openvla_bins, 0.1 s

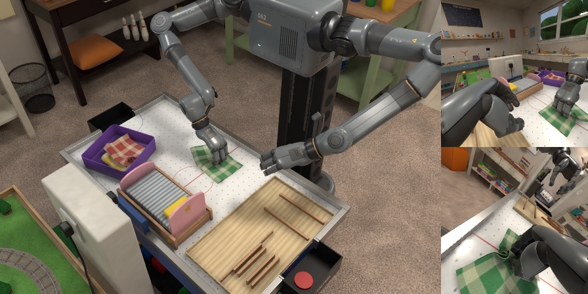R -9 36 1489, 5 73 69, 67 48 -56, 3, tips 17 41 120, 25 61 124, 6 60 124, -13 57 121. L 153 44 1239, -38 31 87, 87 -19 45, 24, tips 17 -26 124, 25 -67 125, 6 -67 124, -14 -67 121. Base. Camera 1070, -4 -72 -69

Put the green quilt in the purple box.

128 127 127 128 128 128 0 128 128 128 128 128 128 128 128 128 128 128 128 128 128 128 128 128 128 63 128 128 128 128 128 128 128 128 128 128 128 128 128 128 128
